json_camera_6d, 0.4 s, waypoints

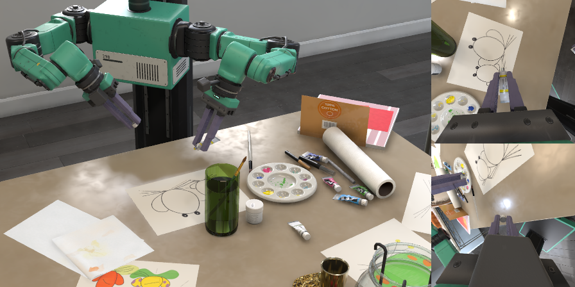R -211 -56 1809, 62 65 44, -79 46 42, 14. L -35 0 1740, -39 87 29, -72 -48 49, 17. Camera 1736, 1 -87 -50
{"right": {"position": [-0.211, -0.056, 1.809], "rotation": [-0.071, 0.602, -0.795, -0.785, 0.458, 0.417], "gripper": 0.014}, "left": {"position": [-0.035, 0.000, 1.740], "rotation": [-0.572, 0.021, -0.820, -0.723, -0.485, 0.492], "gripper": 0.017}}

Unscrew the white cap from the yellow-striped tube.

{"right": {"position": [-0.180, -0.044, 1.833], "rotation": [0.035, 0.519, -0.854, -0.934, 0.321, 0.157], "gripper": 0.009}, "left": {"position": [0.052, 0.035, 1.701], "rotation": [-0.231, 0.214, -0.949, -0.958, -0.220, 0.184], "gripper": 0.000}}
